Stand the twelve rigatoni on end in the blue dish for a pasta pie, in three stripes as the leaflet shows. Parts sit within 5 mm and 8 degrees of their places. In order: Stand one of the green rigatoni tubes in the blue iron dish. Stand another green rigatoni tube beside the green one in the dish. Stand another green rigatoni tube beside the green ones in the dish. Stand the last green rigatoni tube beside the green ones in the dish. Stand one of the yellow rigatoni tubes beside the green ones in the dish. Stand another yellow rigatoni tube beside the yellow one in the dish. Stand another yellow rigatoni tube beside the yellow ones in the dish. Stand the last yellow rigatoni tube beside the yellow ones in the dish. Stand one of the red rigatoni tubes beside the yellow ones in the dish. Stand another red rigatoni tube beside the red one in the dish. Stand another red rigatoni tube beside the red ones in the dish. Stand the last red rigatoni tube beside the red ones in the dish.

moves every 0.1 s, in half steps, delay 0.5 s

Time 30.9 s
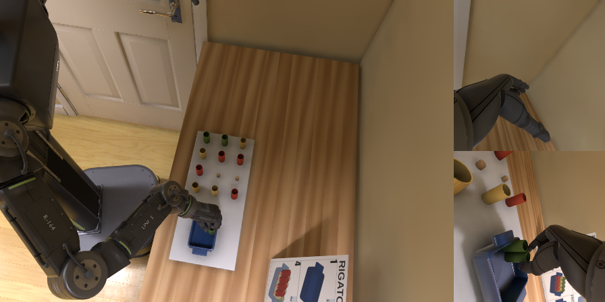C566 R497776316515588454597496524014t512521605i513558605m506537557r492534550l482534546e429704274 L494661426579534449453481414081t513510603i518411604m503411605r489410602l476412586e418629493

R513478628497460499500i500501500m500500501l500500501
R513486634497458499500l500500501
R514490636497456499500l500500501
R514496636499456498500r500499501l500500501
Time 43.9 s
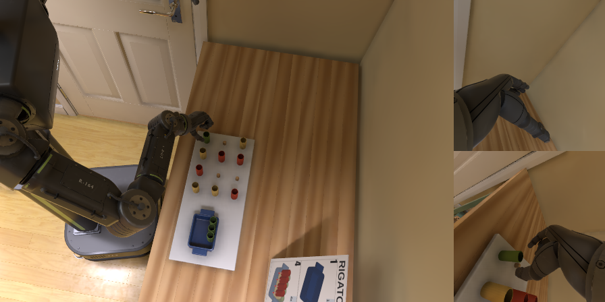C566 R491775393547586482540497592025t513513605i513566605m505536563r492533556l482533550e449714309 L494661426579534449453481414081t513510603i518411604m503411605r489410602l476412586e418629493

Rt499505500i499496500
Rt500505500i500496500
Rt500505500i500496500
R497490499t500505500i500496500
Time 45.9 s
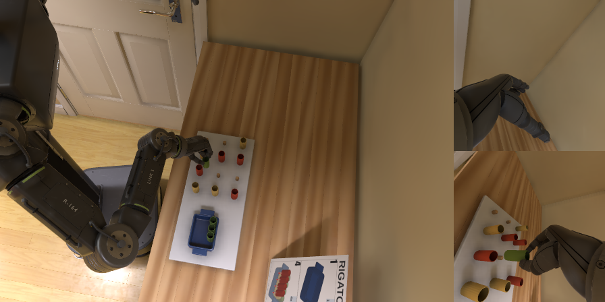C566 R491761358537587466571497571006t513526604i513554605m506537556r492533551l482533546e441705285 L494661426579534449453481414081t513510603i518411604m503411605r489410602l476412586e418629493

R501498357500542500500
R501498365498540501500r499501499l500501499
R502500380498536501500
R501500403498530501500
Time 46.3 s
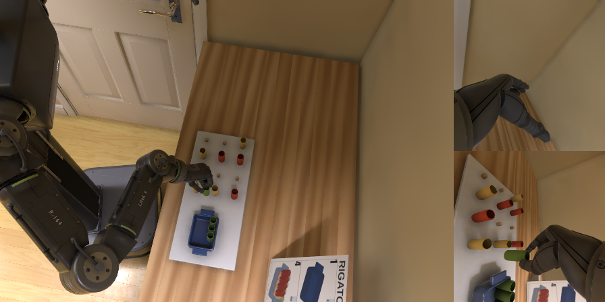C566 R492761335528586458585497552007t513526604i513554605m506537553r492534549l482534544e433701274 L494660426579534449453481414081t513510603i518411604m503411605r489410602l476412586e418629493

R500498429500522500500
R499498456
hold
Rr500501499
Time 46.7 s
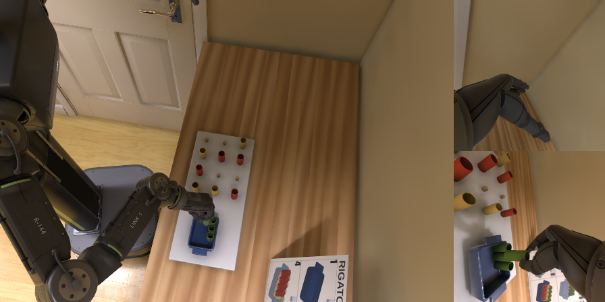C566 R492762312518587453595497531007t513526604i513554605m506538553r491535548l482535543e426694267 L494660426579534449453481414081t513510603i518411604m503411605r489410602l476412586e418629493

R497498499
hold
hold
hold
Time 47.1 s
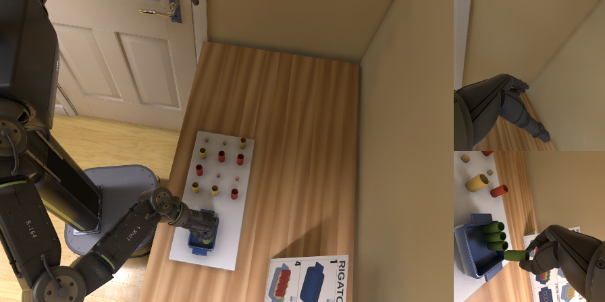C566 R492762305514587452597497524007t513526604i513554605m506538553r491535547l482535543e423691264 L494660426579534449453481414081t513510603i518411604m503411605r489410602l476412586e418629493

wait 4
R497498503
hold
hold
hold
R496512501497500499500t501510497i501490498
R496528501496500499500t501509497i501492498
R497546503t501507498i501493499
R497558503t501506498i501494498m500500501r500500501
R499560503t501505499i501494499l500500501
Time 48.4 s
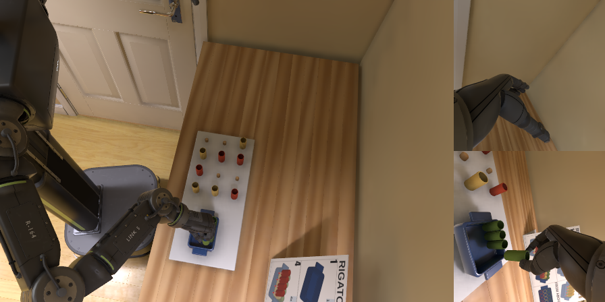C566 R492761305514587452597497524007t513526604i513554605m506538553r491536547l482535543e423691264 L494660426579534449453481414081t513510603i518411604m503411605r489410602l476412586e418629493

R500556500t500505499i501495499m500500502r500500502
R508542498t500505499
R513530496m500500502l501499501
Rt500505499r500499501l501499501
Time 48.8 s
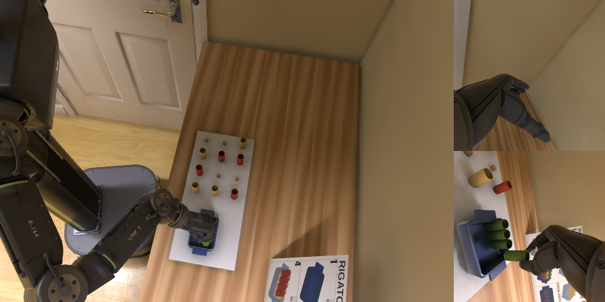C566 R492767305514586450597498524007t513526604i513555605m506538553r491536547l482535543e424695266 L494660426579534449453481414081t513510603i518411604m503411605r489410602l476412586e418629493

R508506499m500499502
Rt500504499r500500501l500500501
hold
Rr500500501
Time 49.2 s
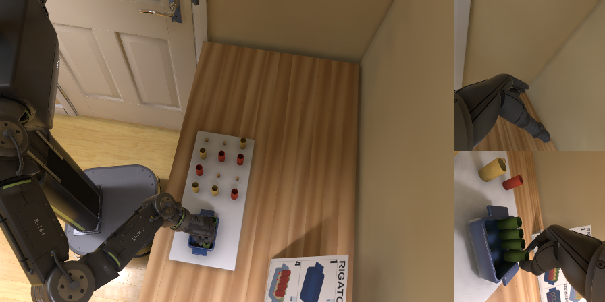C566 R493775304514586450597498524008t513525604i513555605m506538555r491536549l482535544e425699268 L494660426579534449453481414081t513510603i518411604m503411605r489410602l476412586e418629493

hold
Rt500504499i500497499
R498500501t500501500i500499500e507496502
R498502501t500499500i500501500
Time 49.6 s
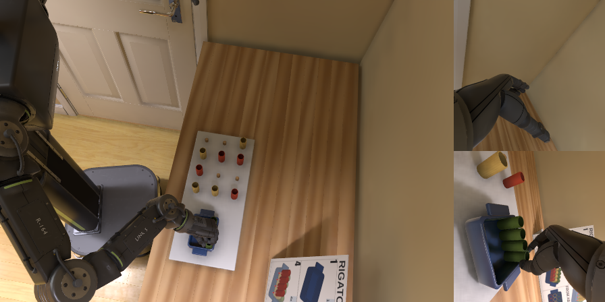C566 R494776304514586450597498524008t513525604i513555605m506536557r492535550l482534545e425699269 L494660426579534449453481414081t513510603i518411604m503411605r489410602l476412586e418629493

Rt500498500i500501500
Rt500498500i500502500
R498492501t500498500i500503500
R499482503t500494500i500506500m500500501l500500501
R498468513500494500500t500489500i500510500m500500503r500500502l500499502
R498458528500486500500t500489500i500510500m500500504r500500503l500499503
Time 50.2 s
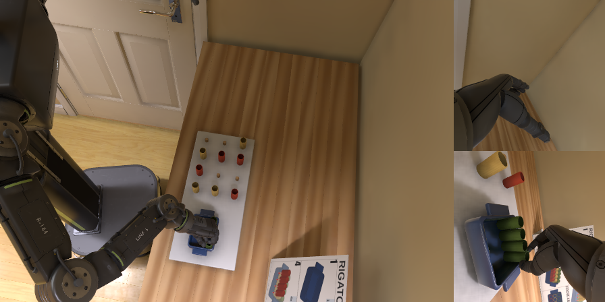C566 R494776304514586450597498524010t513523605i513556606m506537557r492535550l482534545e426699269 L494660426579534449453481414081t513510603i518411604m503411605r489410602l476412586e418629493

R501458550502474499500m500500504l501499502
R504464572503464501500l501499502
R505474589503456501500r500500502l500500501
R506484597503450501500t500499500m500500501l500500501
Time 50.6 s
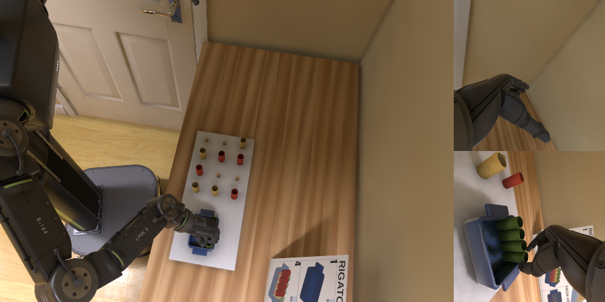C566 R494774305515586450597498525021t513516605i513564606m506536558r492535551l482534547e426698269 L494660426579534449453481414081t513510603i518411604m503411605r489410602l476412586e418629493

R505492601503448501500l500500501
R505500601503448501500r500499501e531510524
R505506601503448501500e536512528
R506512599502450499500e537512530
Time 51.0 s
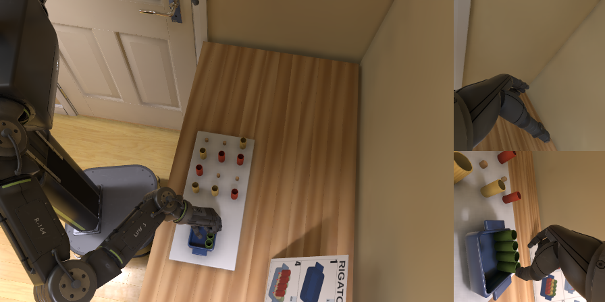C566 R495769314522586454592498540029t513511605i513569606m506536561r492535554l482533549e427697268 L494660426579534449453481414081t513510603i518411604m503411605r489410602l476412586e418629493

R506518591502454499500
R506520578504460501500
R504522558503470501500
R501520542503478501500
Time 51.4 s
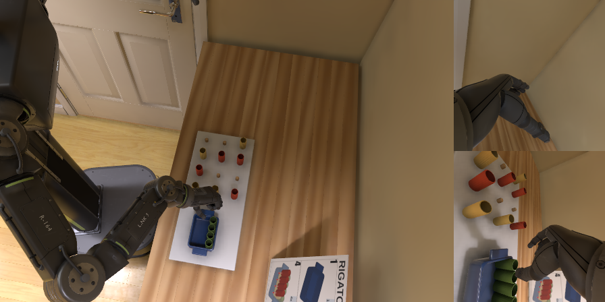C566 R497769332534587463575498566030t512510605i513569606m506536562r492534555l482532550e431698272 L494661426579534449453481414081t513510603i518411604m503411605r489410602l476412586e418629493

R499514523
hold
R497502505
hold
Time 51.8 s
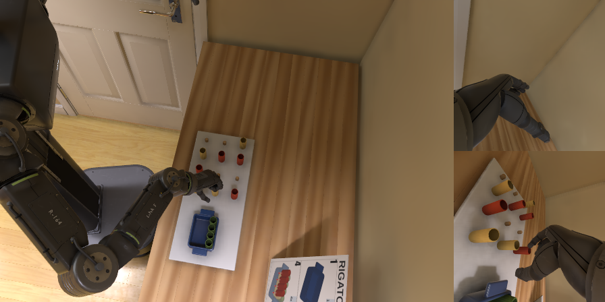C566 R498771343540587471561498579030t512510605i513569606m506536562r492534555l482532550e436701276 L494660426579534449453481414081t513510603i518411604m503411605r489410602l476412586e418629493

hold
hold
hold
hold
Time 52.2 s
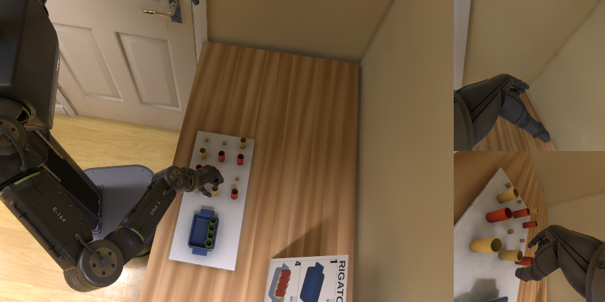C566 R498773346541587474557498582030t512510605i513569606m506536562r492534555l482532550e437702278 L494660426579534449453481414081t513510603i518411604m503411605r489410602l476412586e418629493

hold
R498510501t500505500i499495500
R498520501
R498524501i500495500
R498520501t500504500i500494500
Rt500504500i500494500
R498506501t500504500i500494500
Rt500505500i500493500
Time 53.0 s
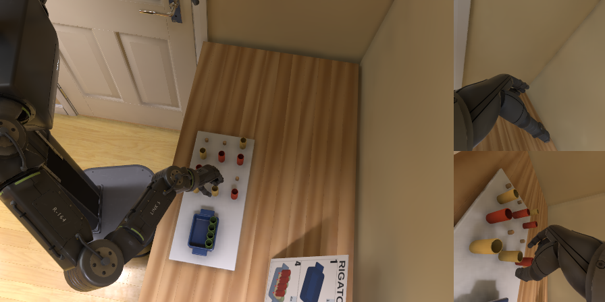C566 R498775346541587474557497582025t513513605i512565606m506536562r492534555l482532550e437702278 L494660426579534449453481414081t513510603i518411604m503411605r489410602l476412586e418629493

Rt500505500i500493500
Rt500505500i501493500
R498498501t500505500i501493500
R498492501t500502499i501496499
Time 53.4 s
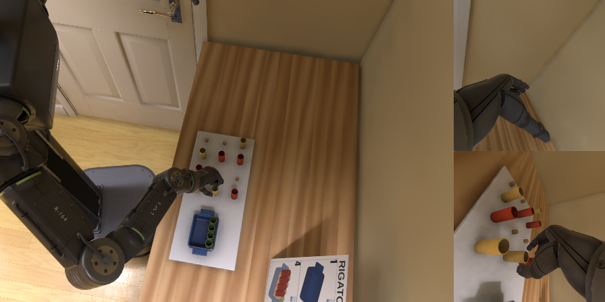C566 R498777346541587474557498582018t513517605i512560606m506536562r492534555l482532550e437704279 L494660426579534449453481414081t513510603i518411604m503411605r489410602l476412586e418629493

R497482499t500507498i501492497m500500499r500500499l500500499
R497464497t501511497i502489496m500500497r500500497l501500498
R496446493t501514497i501488496
R489430472i502488496m500500497l501501498
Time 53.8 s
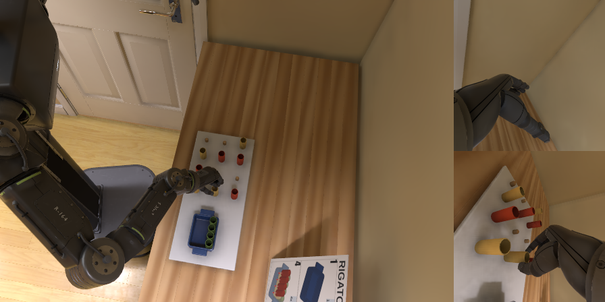C566 R498777346541587474557497582011t513521605i513553606m506536562r492534555l482532550e437704279 L494660426579534449453481414081t513510603i518411604m503411605r489410602l476412586e418629493

R482424449500498500500m500500497r500500498l501500498
R473434422t501511497i502489496r500500498
R468452405t501512497i502488496m500500497r500500498l500500498
R466472400r500500498l500500498
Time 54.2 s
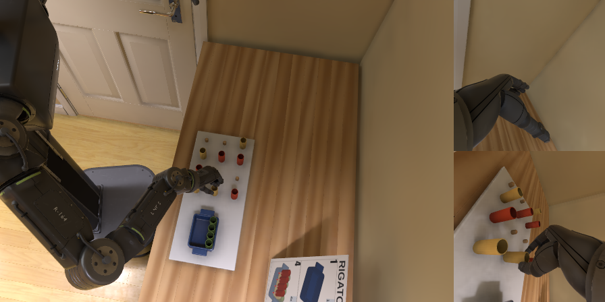C566 R498773346541587474557498582009t513522604i513551605m506537560r492534553l482532548e437702278 L494661426579534449453481414081t513510603i518411604m503411605r489410602l476412586e418629493

R468486405m500500497r500500498
R473494422r500500498l500501498
R480498443t501509498i501492498m500500498r500501498
R487500466t501506499i500495499m500501499
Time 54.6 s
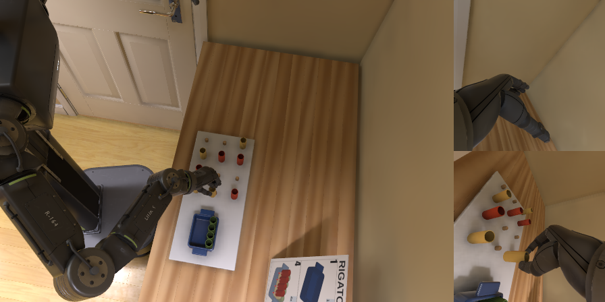C566 R495763336541587474556498583008t513523605i513551605m506537557r492534551l483533546e431693269 L494660426579534449453481414081t513510603i518411604m503411605r489410602l476412586e418629493

Rm500501501r500502500l500501500
R496500493t501505499l500500501
Rm500500502
hold
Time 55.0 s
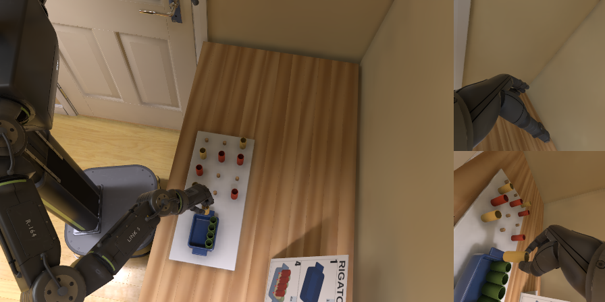C566 R491761324542587475556497583008t513523605i514551605m506537554r492534549l482533544e422687262 L494660426579534449453481414081t513510603i518411604m503411605r489410602l476412586e418629493

hold
hold
Rr500499501l500500501
hold
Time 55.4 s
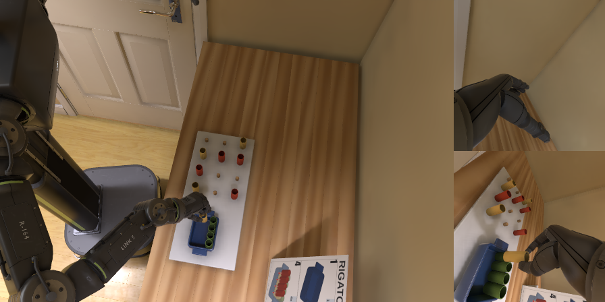C566 R491762321541587474556498583009t513522605i513552606m506538555r492535549l482534544e421686261 L494661426579534449453481414081t513510603i518411604m503411605r489410602l476412586e418629493

hold
R496510501499500498500m499500501
R497524503
R497542503t500505499e512524513
R497556503499500498500r500500501e516530516
R499560503
R499556503
R504542505
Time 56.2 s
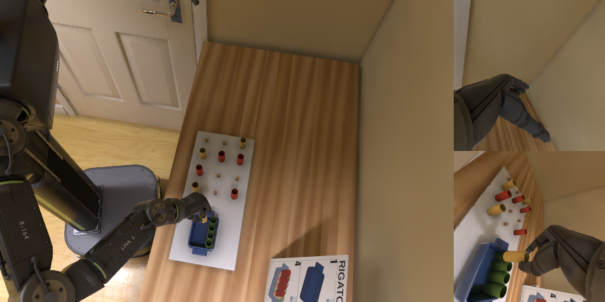C566 R491762321542587474556497583009t513522605i513552606m505537556r492535550l482534545e421686262 L494660426579534449453481414081t513510603i518411604m503411605r489410602l476412586e418629493

R506530506
hold
hold
R501502502
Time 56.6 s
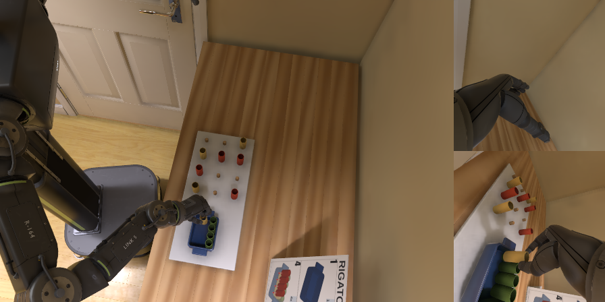C566 R491772321542587474556497583009t513522605i513552606m505537556r492535551l482534545e423691264 L494661426579534449453481414081t513510603i518411604m503411605r489410602l476412586e418629493

hold
hold
hold
R498500501t500502499i500497499
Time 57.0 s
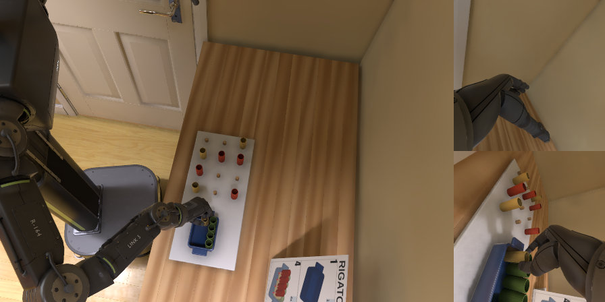C566 R492775322542587474556497583009t513522605i513552606m505537556r492535551l482534545e424694265 L494660426579534449453481414081t513510603i518411604m503411605r489410602l476412586e418629493

Rt500501500i500499500
Rt500499500i500501500
Rt500499500i500502500
R498492501t500498500i500502500
R497482503t500497500i499503500
R495468510t500493500i500510500m500500502r500500502l500500501
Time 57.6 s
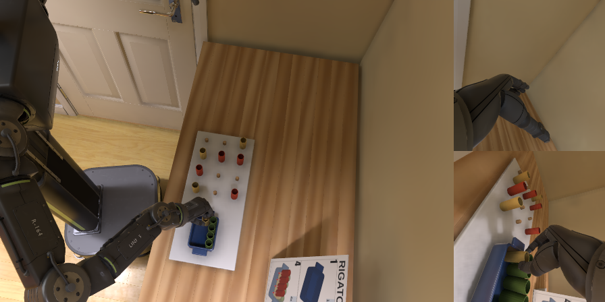C566 R492776322542587474556497583010t513522605i513552606m505537556r492535551l482534545e424694266 L494660426579534449453481414081t513510603i518411604m503411605r489410602l476412586e418629493

R491456524500504500500t500488499i500514499m500499503l500499503
R482456550501510502500t500491499i500512499m500499504r500500503
R474464577501516504500t500496500m500499503l501499502
R467480601501518504500m500500503r500499502l500500501
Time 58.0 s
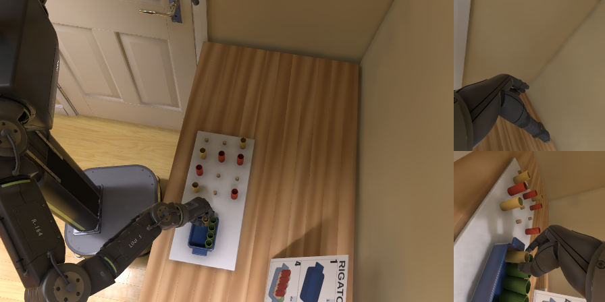C566 R492775322542587474556497583013t513519605i513554606m505537556r492535551l482534545e424694265 L494660426579534449453481414081t513510603i518411604m503411605r489410602l476412586e418629493

R464496612501520504500l500500501
R466512605501518502500l500500501e544562559
R470522589503516501500r500500501
R477526566503512501500
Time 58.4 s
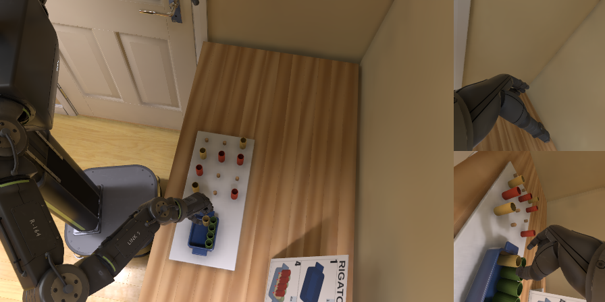C566 R491770326541587473559497581029t513510604i513567605m505536560r492534553l482533548e425693266 L494660426579534449453481414081t513510603i518411604m503411605r489410602l476412586e418629493

R484524543l500500501
R490516522
R495508510500502500500
hold
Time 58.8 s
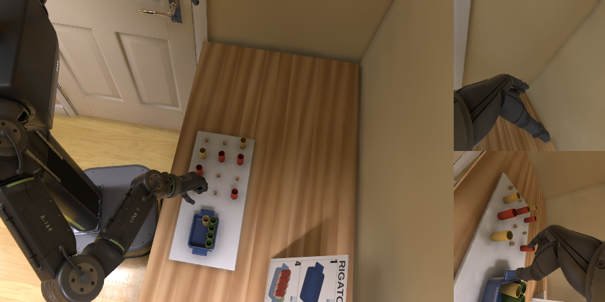C566 R486769342537588470567498575029t513510605i512569605m505536562r492534555l482533549e431702274 L494660426579534449453481414081t513510603i518411604m503411605r489410602l476412586e418629493

hold
hold
hold
hold
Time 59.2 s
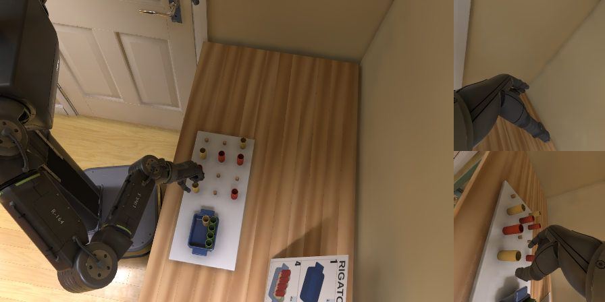C566 R483773349535588469570498572029t513510605i512569605m505536562r492534555l482533550e433706278 L494660426579534449453481414081t513510603i518411604m503411605r489410602l476412586e418629493

R497500499
hold
hold
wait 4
R499510498t500505500i500495500
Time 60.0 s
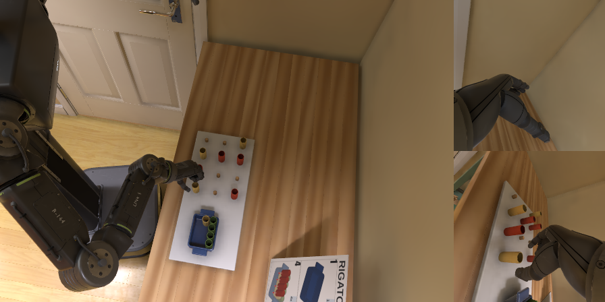C566 R483773349535588469570498571029t513510605i512569605m505536562r492534555l482533550e433707278 L494660426579534449453481414081t513510603i518411604m503411605r489410602l476412586e418629493

R499520496
R497524499i500495500
R497520499t500504500i500495500
R498512501t500504500i500495500
Rt500504500i500495500
Rt500505500i500495500
Rt500505500i500495500
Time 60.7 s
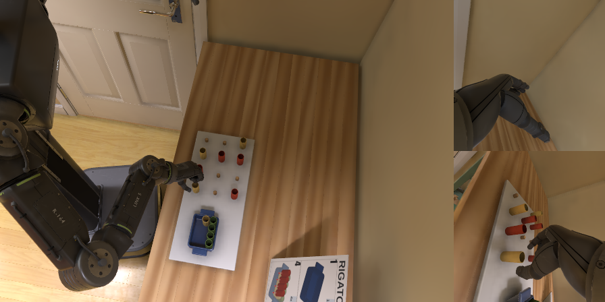C566 R483776349535588469570498571023t513514605i512564605m505536562r492534555l482533550e433708279 L494660426579534449453481414081t513510603i518411604m503411605r489410602l476412586e418629493

Rt500505500i500495500
R497498499t500505500i500495500
R497490499t499505500i500495500
R497480499t500501499i500498499
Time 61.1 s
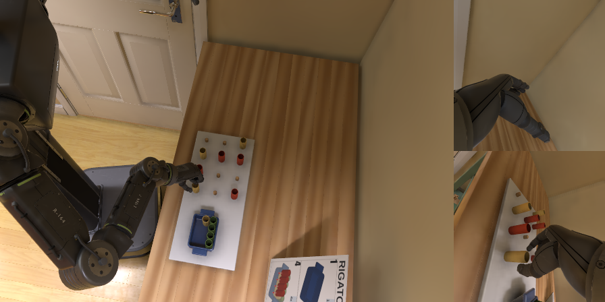C566 R483777349535588469570498571016t513519605i513559605m505536562r492534555l482533550e432708279 L494660426579534449453481414081t513510603i518411604m503411605r489410602l476412586e418629493

R499458496502502499500t500506498i501494498m500500499r500500499l501500499
R500438485501504497500t501510497i501490497m500500497r500500497l501500498
R503424455505508494500t502513497i502489497
R506424420508514491500m500500497l501500498
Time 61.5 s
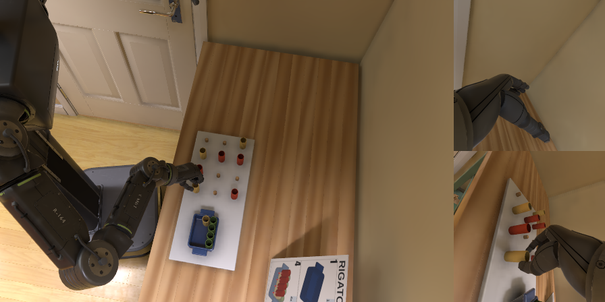C566 R483777349535588469570498571010t513523605i513555606m505536562r492534555l482533550e432708279 L494660426579534449453481414081t513510603i518411604m503411605r489410602l476412586e418629493

R510438388511518488500i502489497m500500497r500500498l500500498
R513458368512520486500r500500498e435424428
R512476366510520486500m500500497r499500498l500500498
R511488377510520486500
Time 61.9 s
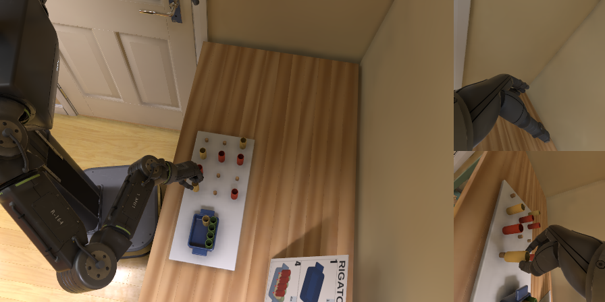C566 R484769347535588469571496570008t513524604i513553605m505537560r492534553l483533549e432705276 L494661426579534449453481414081t513510603i518411604m503411605r489410602l476412586e418629493

R508496401507516489500m500500498r500500498l500501498
R506500427506512492500m500500498r500500498
R503500455
Rm500501498r500501498l500501498
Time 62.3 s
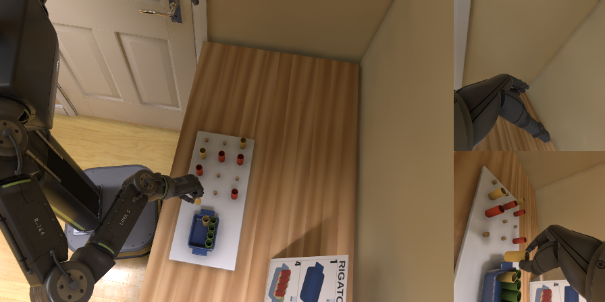C566 R486762329538588471577488562007t513525605i513553605m505537557r492534551l482533547e422694265 L494660426579534449453481414081t513510603i518411604m503411605r489410602l476412586e418629493

R499498490499502498500
hold
hold
Rr500501499l500501500
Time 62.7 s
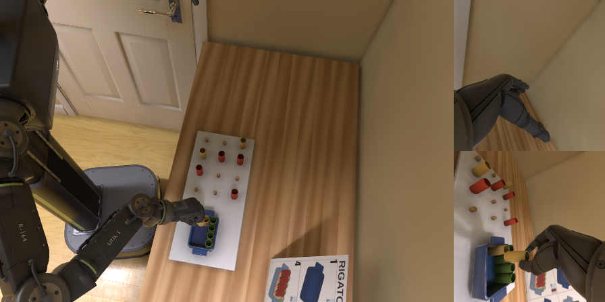C566 R487761316540587471581481556007t513525605i513553605m505537554r492534549l482534545e416688260 L494660426579534449453481414081t513510603i518411604m503411605r489410602l476412586e418629493

hold
hold
hold
hold
